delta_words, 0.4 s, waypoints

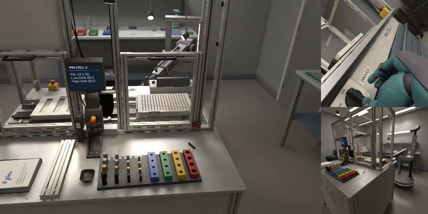R -176 896 1812, 10 0 -100, -100 0 -10, 26, tips 15 27 122, 24 68 123, 6 68 123, -8 31 78, -18 32 71. Base. Camera 1718, 1 49 87, 100 -2 0

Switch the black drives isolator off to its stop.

R right 5 up 2 near 41 tipaway 0 close 9t500505500i500496500m500495500r500500500l501500500 B500500500
